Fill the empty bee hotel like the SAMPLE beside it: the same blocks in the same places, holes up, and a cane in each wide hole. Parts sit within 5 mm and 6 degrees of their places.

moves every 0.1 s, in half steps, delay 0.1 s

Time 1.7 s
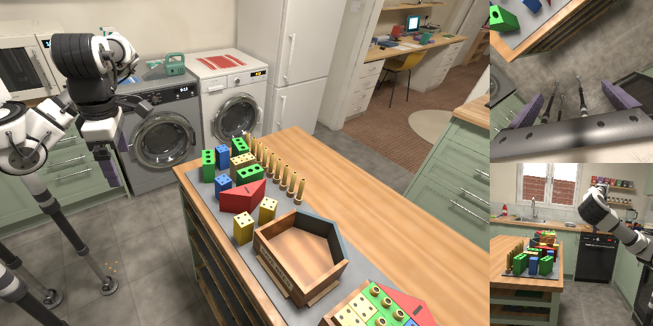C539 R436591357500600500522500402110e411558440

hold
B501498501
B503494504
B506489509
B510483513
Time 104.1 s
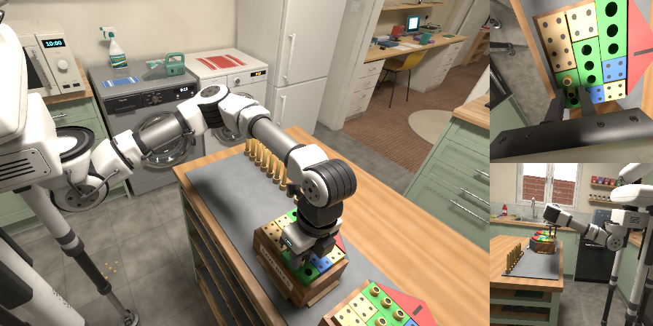C539 R536625321500600500585500553026e485573397

R500496500
R500480500
R501466502
R500462513
R501468531
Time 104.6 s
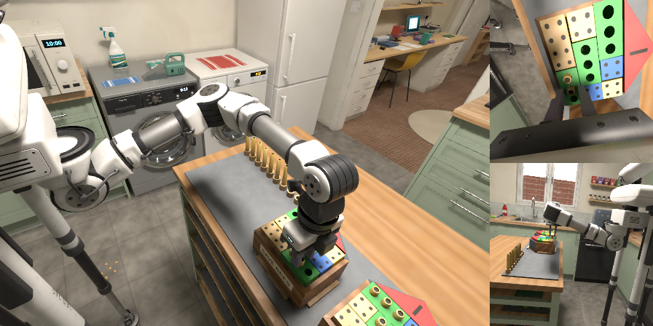C539 R536620322500600500585500553026e484570397

R505480563
R505492593
R506500615500498500500
R508500623
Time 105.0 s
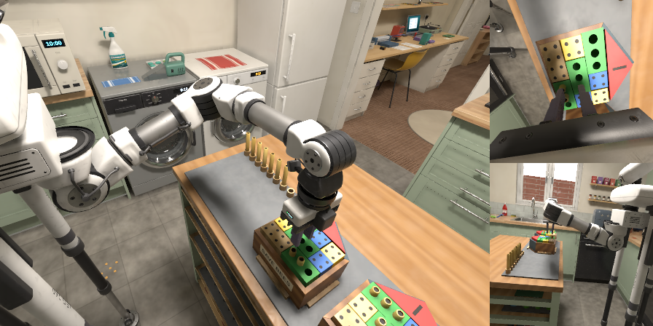C539 R536617336500600500585500553026e477570407

R509500627
R507500625
R507502625
R507500627
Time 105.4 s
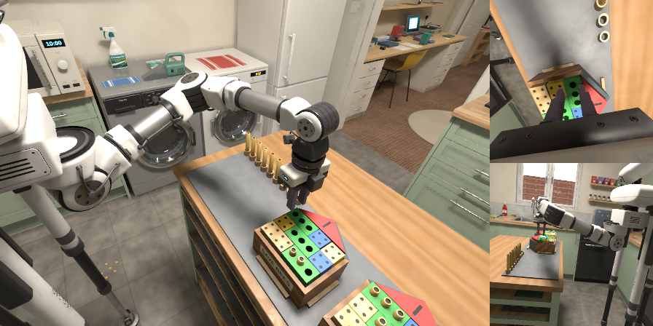C539 R538617361500600500584500554026e466573419

R507500627
R507500625
R506500617
R507502606
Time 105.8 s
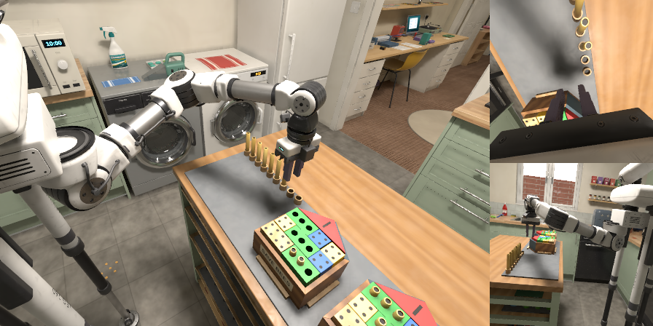C539 R539617387500600500584500554026e457575427

R505508578
R503516551
R501528525
R500538508
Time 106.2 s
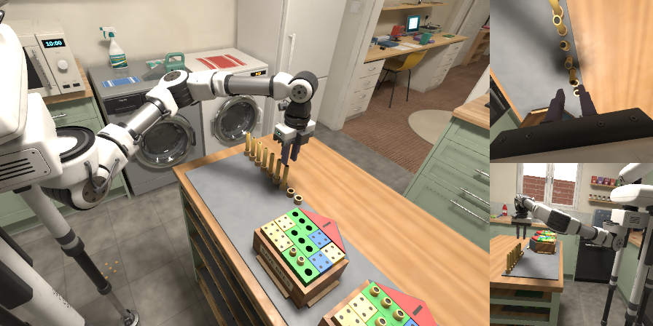C539 R539619402500600500584500554026e454577429

R500538500
R501530498
R500520500
R499512498
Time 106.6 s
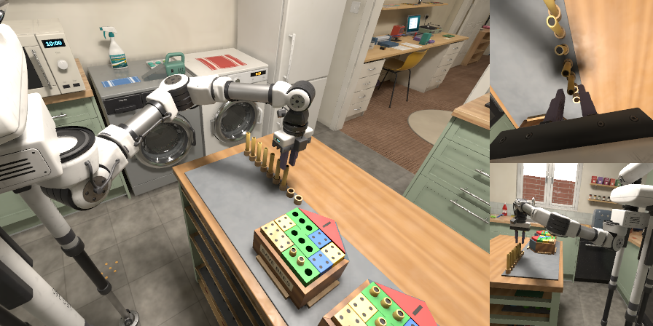C539 R540626402500600500584500554026e454580430

R500506500
hold
hold
hold
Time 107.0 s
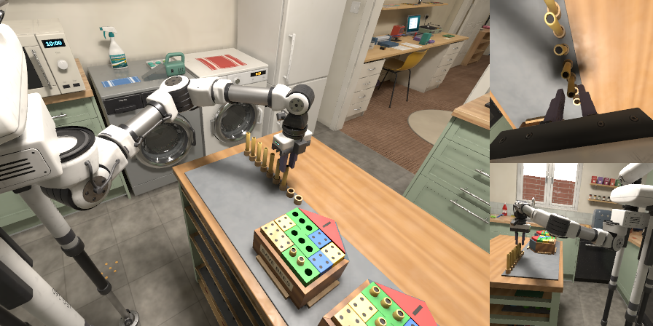C539 R540627402500600500584500554026e454580430

R500498500500500500481
hold
hold
hold
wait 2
